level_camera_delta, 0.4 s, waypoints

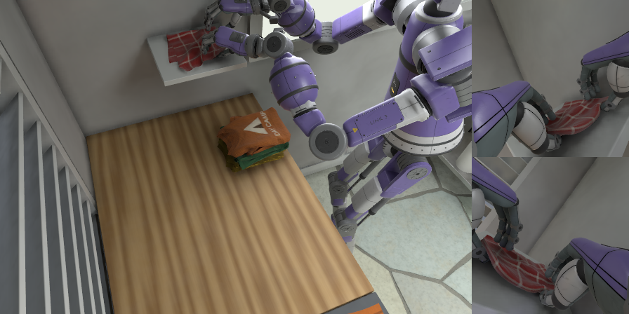R -72 637 1036, -63 78 -7, -77 -63 -9, 23, tips 15 28 124, 21 66 125, 4 66 125, -13 66 121. L -67 639 929, -54 75 38, 76 63 -15, 25, tips 15 -27 124, 21 -67 125, 4 -67 125, -12 -68 122. Base. Camera 1823, 0 78 62, 100 0 0

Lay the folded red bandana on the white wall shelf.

R504500501500500500499t500500500i500500500m500500500r500500500 L509498504t500500500i500500500m500500501r500500500 B500500500
